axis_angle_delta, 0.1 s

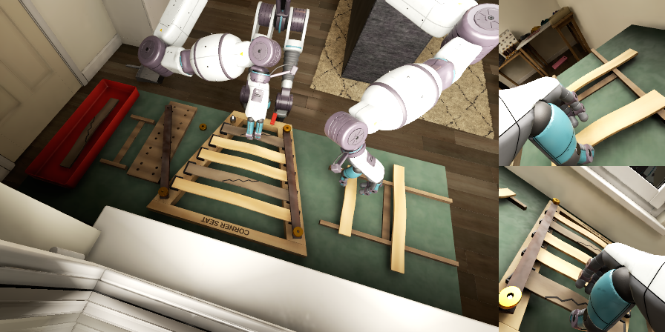R 618 23 89, 0 0 -100, 100 -8 0, 39, tips 21 28 153, 33 88 155, 9 88 155. L 749 382 60, 0 0 -100, -9 -100 0, 42, tips 21 -27 153, 34 -89 154, 8 -90 155. Base. Camera 1154 87 789, -47 -7 -88, -21 98 3

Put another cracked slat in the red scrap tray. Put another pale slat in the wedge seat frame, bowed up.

right position: 0.0 0.0 -0.4; gripper: 4.0; thumb: 0.0 0.0 0.0; index: 0.0 0.0 0.0; middle: 0.0 0.0 0.0
left position: 0.0 0.0 -0.3; gripper: 4.2; thumb: 0.0 0.0 0.0; index: 0.0 0.0 0.0; middle: 0.0 -0.1 0.0
base: 0.0 0.0 0.0
